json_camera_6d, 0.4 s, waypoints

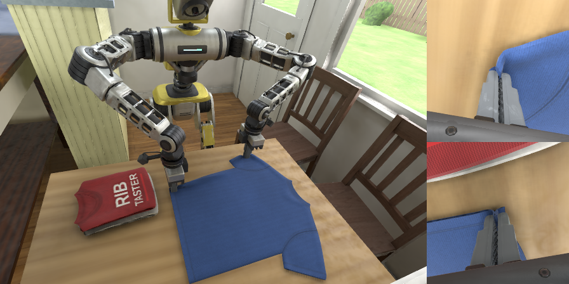R -133 151 736, -9 77 63, -33 -62 71, 3. L 135 51 894, -9 77 63, 33 62 -71, 2. Base. Camera 1395, 9 -77 -64
{"right": {"position": [-0.133, 0.151, 0.736], "rotation": [-0.939, 0.145, -0.311, -0.331, -0.623, 0.709], "gripper": 0.003}, "left": {"position": [0.135, 0.051, 0.894], "rotation": [0.941, -0.143, 0.306, 0.325, 0.624, -0.710], "gripper": 0.002}, "base": [0.000, 0.000, 0.000]}

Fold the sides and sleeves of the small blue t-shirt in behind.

{"right": {"position": [-0.132, 0.135, 0.726], "rotation": [-0.940, 0.144, -0.310, -0.330, -0.625, 0.708], "gripper": 0.001}, "left": {"position": [0.135, 0.035, 0.884], "rotation": [0.942, -0.143, 0.305, 0.324, 0.625, -0.710], "gripper": 0.000}, "base": [0.000, 0.000, 0.000]}
